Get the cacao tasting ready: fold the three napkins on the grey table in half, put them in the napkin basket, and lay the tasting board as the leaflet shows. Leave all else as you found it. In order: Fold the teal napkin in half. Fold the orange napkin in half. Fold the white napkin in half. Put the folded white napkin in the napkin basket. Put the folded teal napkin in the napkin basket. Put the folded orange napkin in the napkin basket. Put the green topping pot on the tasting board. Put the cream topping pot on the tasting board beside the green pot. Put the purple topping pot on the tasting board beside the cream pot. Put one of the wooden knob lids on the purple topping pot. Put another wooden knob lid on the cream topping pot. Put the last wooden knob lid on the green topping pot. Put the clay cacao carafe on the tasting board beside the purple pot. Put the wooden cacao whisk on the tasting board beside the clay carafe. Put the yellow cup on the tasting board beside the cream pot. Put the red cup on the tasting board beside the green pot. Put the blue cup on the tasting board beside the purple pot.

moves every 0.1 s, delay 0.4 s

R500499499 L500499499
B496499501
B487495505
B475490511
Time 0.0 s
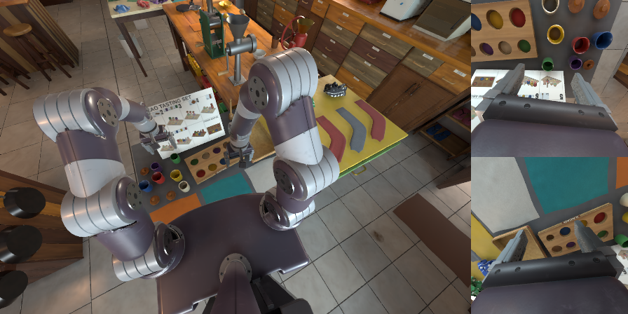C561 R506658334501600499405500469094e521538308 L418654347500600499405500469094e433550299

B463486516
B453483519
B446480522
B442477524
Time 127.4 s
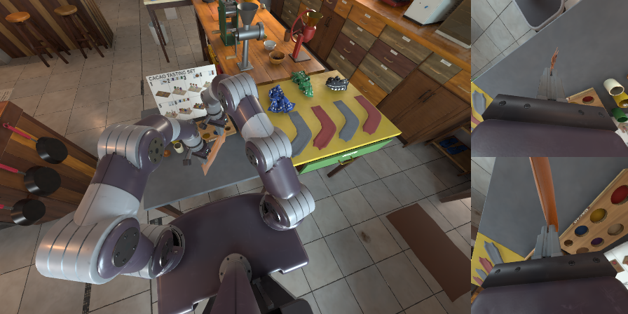C561 R485666381513599495407514535002e504566336 L468666338512599495408513536002e455561290

R520499510500490498500 L535500506500490497500
R519499509500490498500 L535500506500490497500
R519499509500491498500 L535499507500490498500
R518499508501491498500 L535500507500490498500
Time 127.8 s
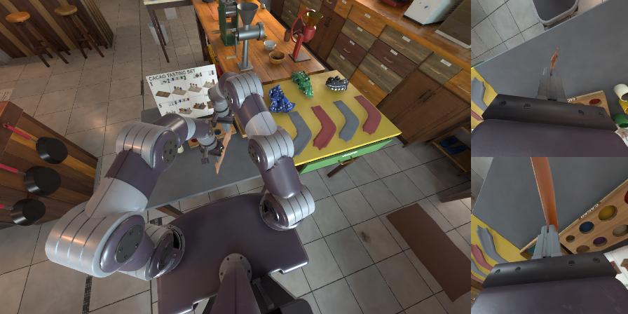C561 R493666386516599496404516521002e508567338 L483666341515599496404515522002e461563292

R519499508501490498500 L535500507500490497500
R519498508500490498500 L535500506500490497500
R518498508500490498500 L535499507500490498500
R518499508501490498500e504501503 L534499508501490498500e516513504
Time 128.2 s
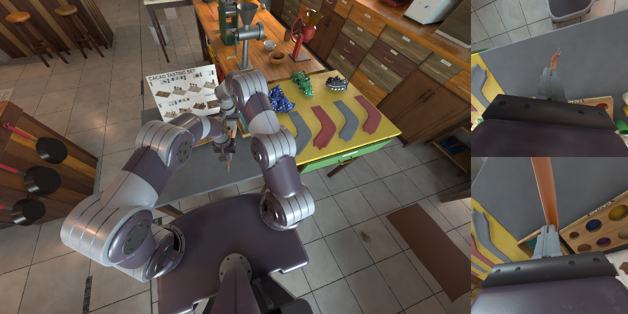C561 R501666390519598498402519507002e512567340 L498666344518598499402518508002e468565295

R518499508501491498500 L534500508501490497500
R518499507501491498500 L534500508500490497500
R518498507501490498500 L534500508500491498500
R518498506501490498500 L533500508501491498500
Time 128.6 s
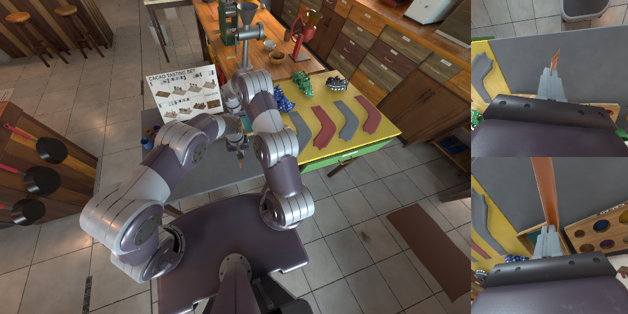C561 R510666394521598502403521491002e515567341 L514666349520598502402520491002e475569296

R516498506501492499500 L530500507501491498500
R513498505501493499500 L526500506500492498500
R509498504500494499500 L520500504500494498500
R506499503500496499500 L513500502501496498500
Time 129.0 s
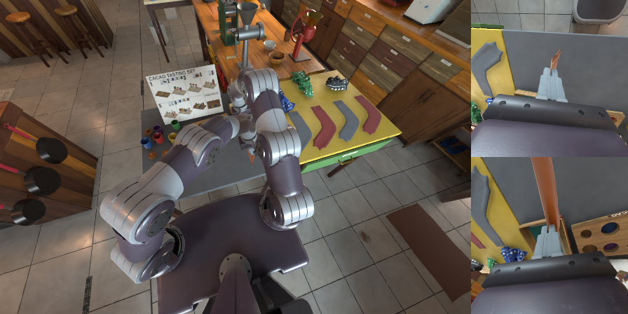C561 R518666398523597505405523478002e519566342 L528666353522597506405523478002e482574299

R503499501501498499500 L506499500
R500498500 L502500498
L500500498
hold
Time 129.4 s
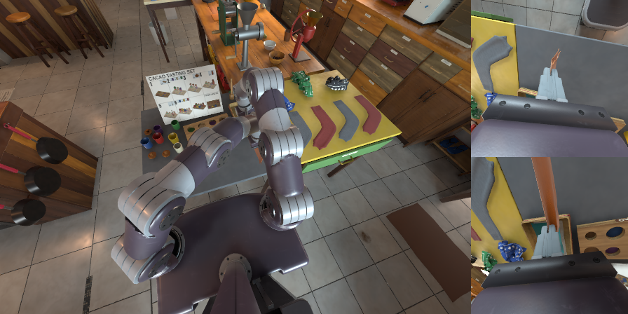C561 R522666399523597506407524471002e521566343 L536666355523597508407524471002e487578300

hold
hold
hold
hold
